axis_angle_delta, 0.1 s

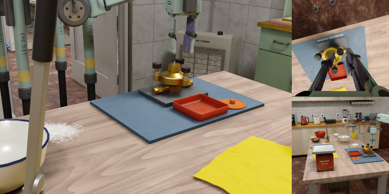R 655 97 139, 0 0 -100, 33 94 0, 33. Camera 1341 -631 371, -70 61 -36, 65 76 2

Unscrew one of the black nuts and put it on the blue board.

position: -0.1 0.0 -0.1; rotation: -0.15 -0.66 -0.73 0.3
